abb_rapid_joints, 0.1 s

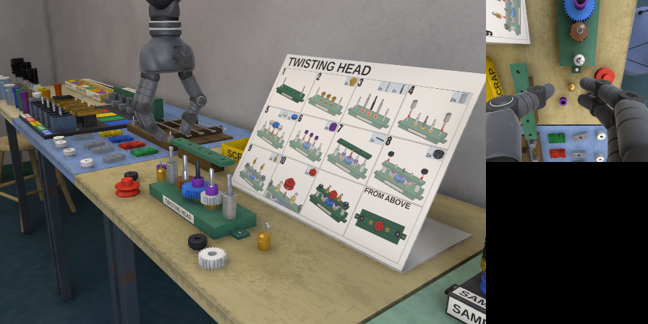R joints 127 3 -112 109 -59 28 13, 610 172 122, 1 0 -100, -100 -6 -1, 38, tips 0 -31 176, 15 29 178, -15 29 178. Torso joints 466. Base. Camera 316 -657 334, 46 83 -31, 88 -48 0
MoveAbsJ [126.7,2.6,-112.4,108.5,-59.4,27.7,13.0], vmax, fine, tool0;
g_MoveTo 37.7;
Set_thumb [0.0,-31.0,176.4];
Set_index [15.2,29.3,178.0];
Set_middle [-15.2,29.1,178.1];
Set_torso [466.5];
Set_base [0.0,0.0,0.0];

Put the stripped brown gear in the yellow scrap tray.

MoveAbsJ [127.5,7.2,-113.0,112.6,-60.2,27.4,14.7], vmax, fine, tool0;
Set_thumb [0.0,-30.6,176.6];
Set_index [15.2,29.2,178.4];
Set_middle [-15.2,29.0,178.7];
Set_torso [465.6];
